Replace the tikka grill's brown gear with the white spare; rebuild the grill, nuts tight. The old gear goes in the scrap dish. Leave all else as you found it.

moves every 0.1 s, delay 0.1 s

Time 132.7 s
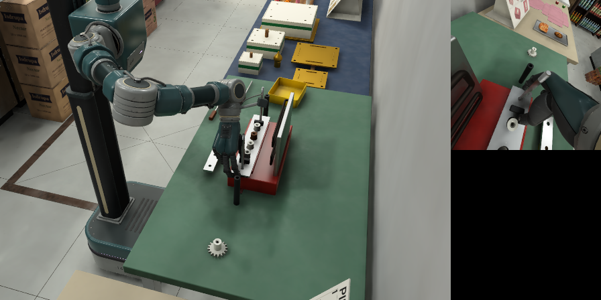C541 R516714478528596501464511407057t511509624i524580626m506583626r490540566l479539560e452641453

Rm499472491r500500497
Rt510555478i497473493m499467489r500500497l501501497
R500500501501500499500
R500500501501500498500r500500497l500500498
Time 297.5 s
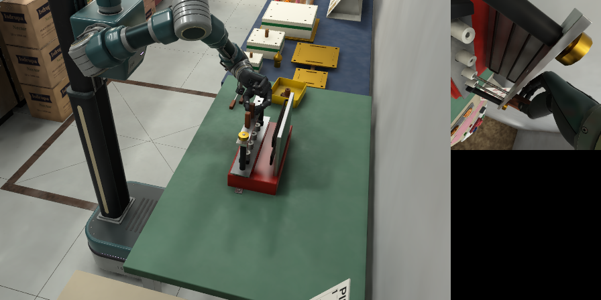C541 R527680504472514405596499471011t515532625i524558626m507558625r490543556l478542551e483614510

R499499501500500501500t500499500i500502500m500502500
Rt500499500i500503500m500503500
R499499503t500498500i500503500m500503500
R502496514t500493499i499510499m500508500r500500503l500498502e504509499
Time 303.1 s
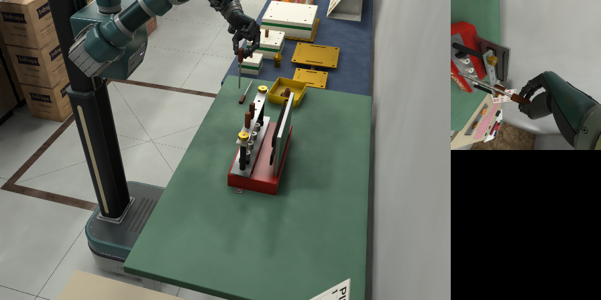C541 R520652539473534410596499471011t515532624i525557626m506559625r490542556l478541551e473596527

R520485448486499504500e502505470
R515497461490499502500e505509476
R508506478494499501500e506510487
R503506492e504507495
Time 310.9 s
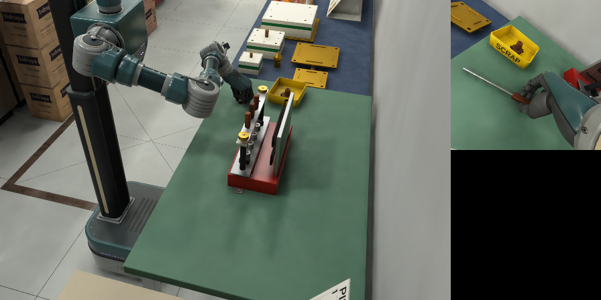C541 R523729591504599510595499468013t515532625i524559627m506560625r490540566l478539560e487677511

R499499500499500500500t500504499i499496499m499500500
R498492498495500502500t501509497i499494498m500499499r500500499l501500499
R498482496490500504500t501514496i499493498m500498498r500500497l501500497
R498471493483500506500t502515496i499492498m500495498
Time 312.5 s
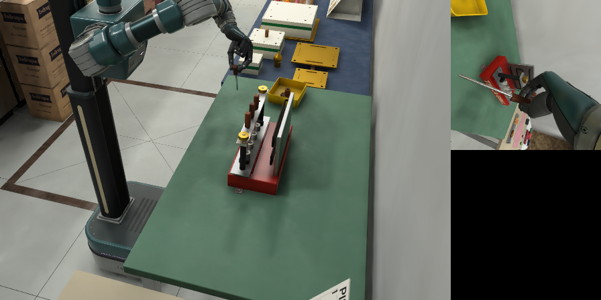C541 R516675558476562425595499469010t515533625i524558626m506560625r490541557l478541551e483611529

R511456461482499505500e481471495
R514456461482499505500m500495498r499501499e483476495
R517458462482499506500
R524465466481499506500e495494495
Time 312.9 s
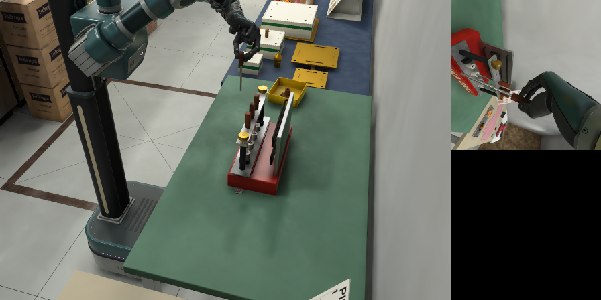C541 R521653539473535411595499470010t515533625i524558626m506559625r490542556l478542551e473596526

R529475471482499505500e504505497
R525492481487499504500e509512499
R517506492493499502500e511514500
R507508499
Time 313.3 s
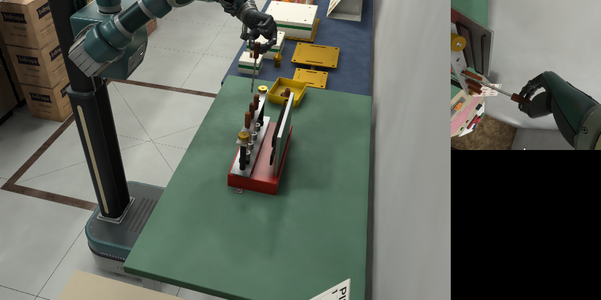C541 R531644528471515405596499471010t515533625i524558626m506559625r490543556l478542551e475598525

R501504501
hold
hold
hold
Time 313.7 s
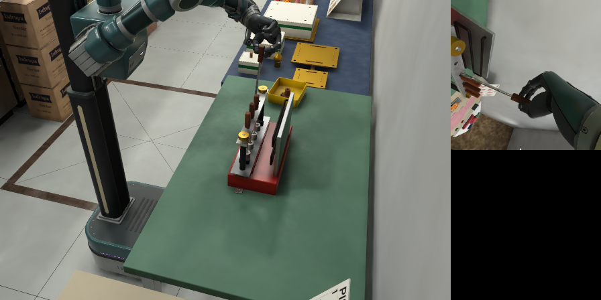C541 R533646528472512405596499471010t515533625i524558626m506559625r490543556l478542551e477600525

hold
hold
R499500500
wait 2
R499500501
hold
R499501501500500499500
R499502501500500497500
R500503501501499495500
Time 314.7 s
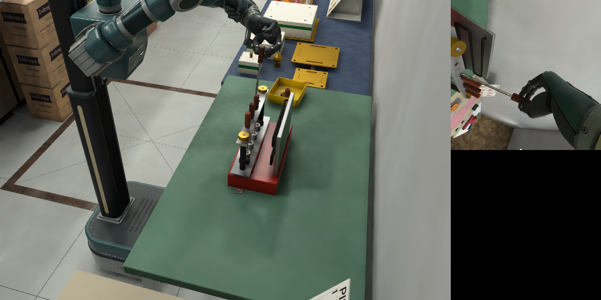C541 R533647528472513405596499472010t515533625i524558626m506559625r490543556l478542551e477600525

R500503501501499495500
R499502501
R499501501500500499500
hold
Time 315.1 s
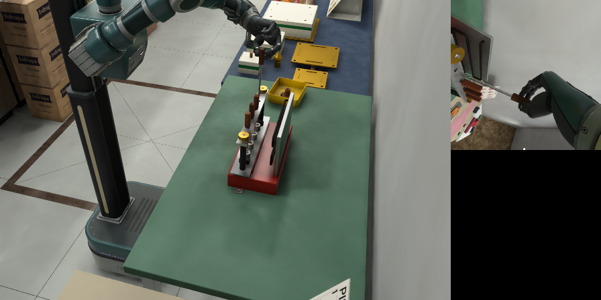C541 R533648528474515405596494472010t515533625i524558626m506559625r490543556l478542551e477601525

hold
hold
R499503500501500499500
R499507500
R499509500
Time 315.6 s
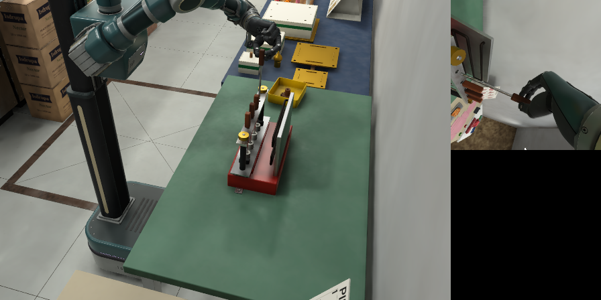C541 R533649528474516405596493472010t515533625i524558626m506559625r490543556l478542551e477601525

R499509501
hold
hold
hold
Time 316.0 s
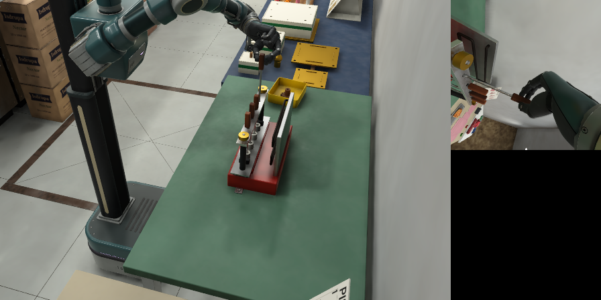C541 R533652528474516405596493472010t515533625i524558626m506559625r490543556l478542551e478603525

hold
R499511500
R499523499499501500500
R500535500
R500538501
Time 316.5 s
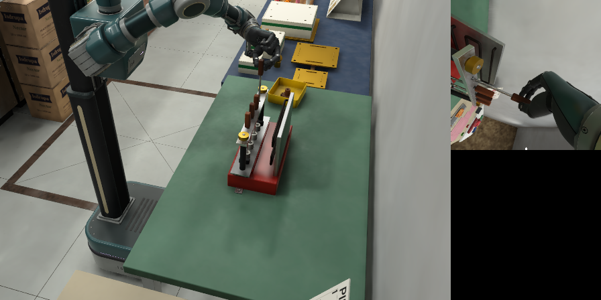C541 R533659527473516405596493472010t515533625i524558626m506559625r490543556l478542551e480605526

R499536501
R498529500500500500500
R498523500
R499518501
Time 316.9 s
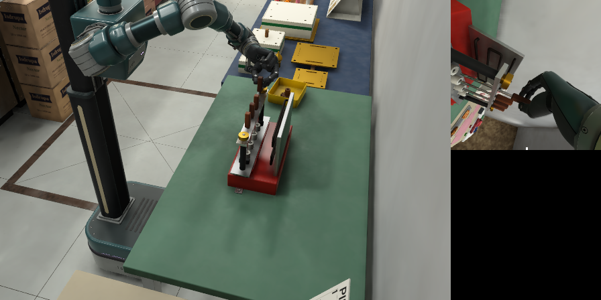C541 R533673527473515405596493471010t515533625i524558626m506559625r490543556l478542551e485614528

R499517501
R499515500
R499509500
hold
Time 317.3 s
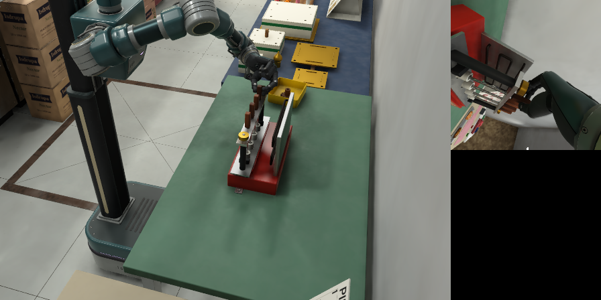C541 R534680527473515405596493471010t515533625i524558626m506559625r490543556l478542551e487620529

R499500501
hold
Rt501510497i499494498m500496498
Rt501503499i500498499m500499499
R499500500500500499500t500499500i500501500m500501500
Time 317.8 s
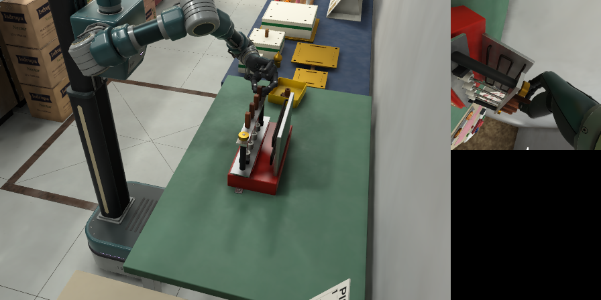C541 R534680527473516405596493471011t515533625i524558626m506559625r490543556l478542551e487620529

Rt500499500
R499500500500500501500t500499500i500502500m500502500
Rt501498500i500503500m500503500
R499498502t501495500i500507500m500506500r500499501l500499501
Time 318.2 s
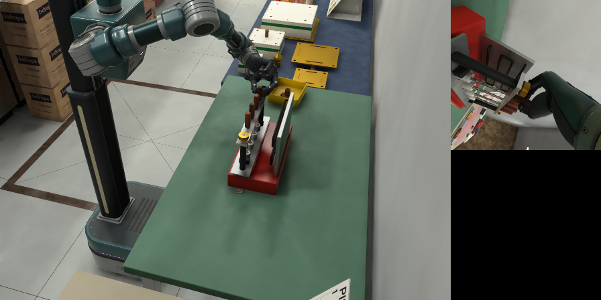C541 R534680527473515405596493471016t515531625i525560626m506562625r490543556l478542551e487620529

R502495512t500491499i499512499m500511500r501497503
R503489523501500499500t500487499i499515499m500515500r500498506l501498505
R497479534507500498500t500484499i499516499m500517500l501499504
R488469539513500498500t500487500i500513500m500513500r500500503e489476512
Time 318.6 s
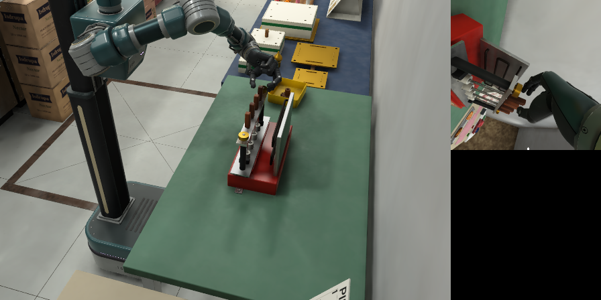C541 R534676536473519406596493471045t515517624i524577625m506578625r490540561l479540555e486618533

R481463539517500497500m500506500r500500502l500500502e485469507
R478464536517499497500r500500502e484470502
R482472528514500497500r500500502l500500502e488478498
R487481518510500498500r500500502e492486498
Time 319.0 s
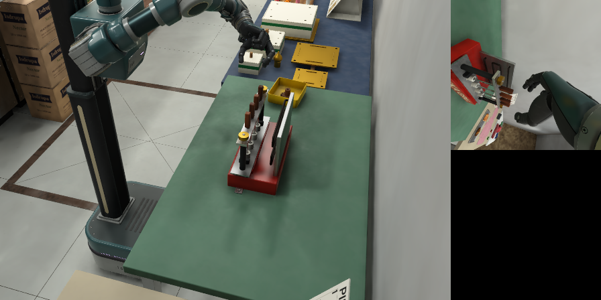C541 R527664550475539412596496471060t515509624i524584625m506584625r490540563l478540557e481608535

R494491509506500499500r500500502l500500502
R497497503502500500500r500500502
hold
Rl501500501
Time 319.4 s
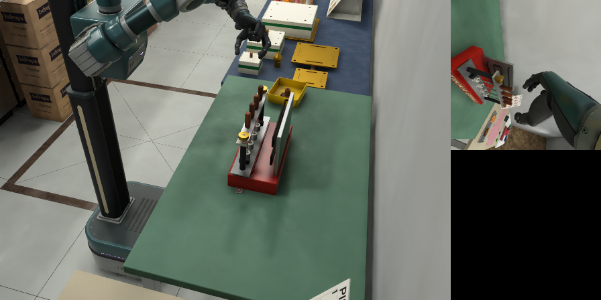C541 R525661553475546415596497471060t515509624i524584625m506584625r490540566l478539559e479604534

hold
hold
hold
hold
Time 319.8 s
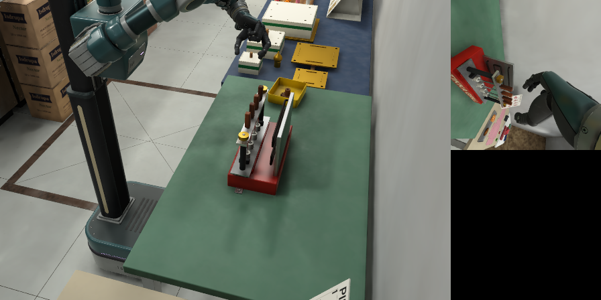C541 R525661553475546415596497471060t515509624i524584625m506584625r490540566l479539559e479604534

hold
hold
hold
hold
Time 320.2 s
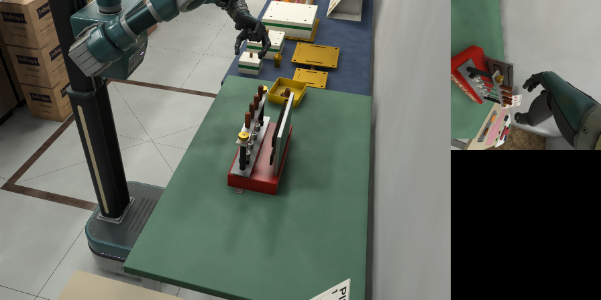C541 R525661553475546415596497471060t515509624i524584625m506584625r490540566l479539559e479604534

done
